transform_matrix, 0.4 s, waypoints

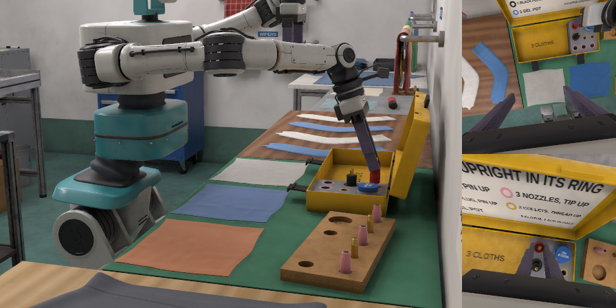R 651 -66 893, 34 0 -94, 0 -100 0, 23. L 413 155 1092, 0 0 -100, 0 -100 0, 128. Base. Camera 740 -1544 1265, -28 93 -23, 96 28 -1
right matrix: 0.939 0.004 0.344 0.651 0.003 -1.000 0.003 -0.066 0.344 -0.002 -0.939 0.893; gripper: 0.023
left matrix: 1.000 0.002 0.001 0.413 0.002 -1.000 0.000 0.155 0.001 0.000 -1.000 1.092; gripper: 0.128
base: 0.000 0.000 0.000

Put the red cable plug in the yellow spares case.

right matrix: 0.939 0.004 0.344 0.651 0.003 -1.000 0.004 -0.068 0.344 -0.002 -0.939 0.890; gripper: 0.017
